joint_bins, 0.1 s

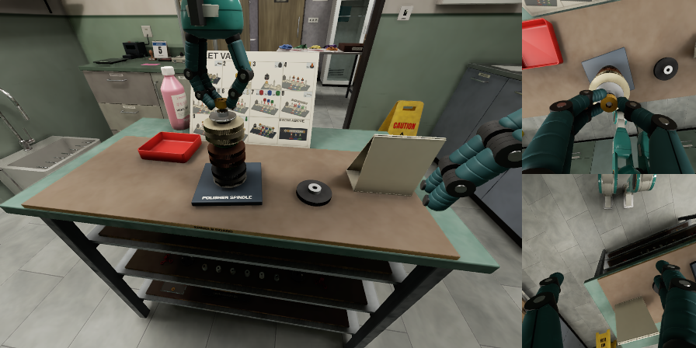R joints 97 56 -83 122 91 -79 -3, 370 -107 195, 0 0 -100, 0 100 0, 126, tips 0 -75 146, 12 74 147, -12 74 147. L joints 84 73 -71 106 92 -84 150, 463 267 203, 0 1 -100, 14 -99 -1, 14, tips 0 19 145, 12 -11 146, -12 -14 147. Torso joints 468. Base. Camera 185 41 306, 70 38 -60, 47 -88 0

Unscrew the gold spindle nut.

128 128 128 128 128 128 128 255 128 128 128 128 128 128 128 128 128 128 128 128 128 128 128 128 0 128 126 127 128 130 127 128 129 128 128 128 128 128
